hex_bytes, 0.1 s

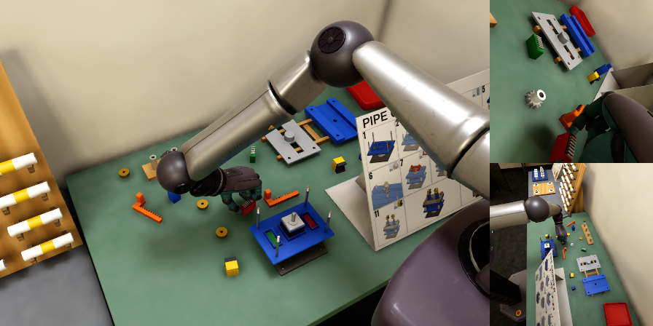R 5 769 592, 26 96 -7, 71 -14 69, 19, tips 15 23 124, 15 71 125, 6 45 63, -10 42 56, -22 42 51. Camera 807, 0 73 68, 100 0 0

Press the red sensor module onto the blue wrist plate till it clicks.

7CF8157777B482F6BEF5D800800800800800800800800800800800800800800800
